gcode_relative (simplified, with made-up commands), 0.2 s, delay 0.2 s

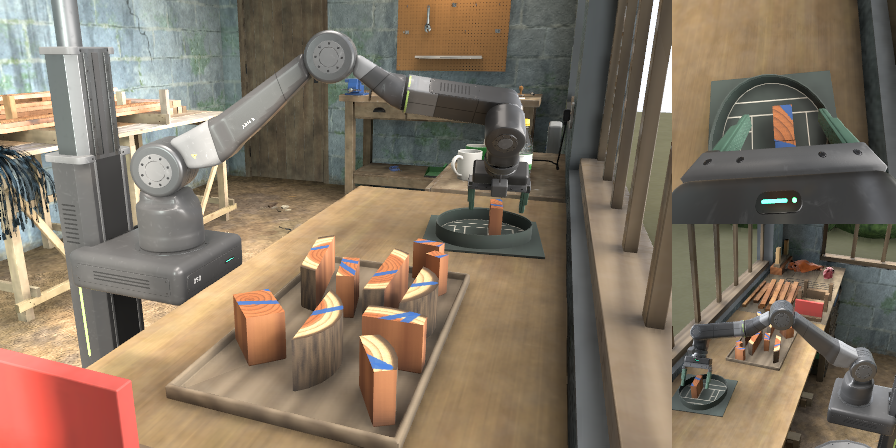R 745 268 68, -7 57 -82, 99 12 0, 97. Base. Camera 861 -1008 402, -35 89 -29, 93 37 0

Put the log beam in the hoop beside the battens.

G91 G1 X-0.2 Y-1.4 Z23.6 A-0.3 B0.1 C-0.3 S97.3
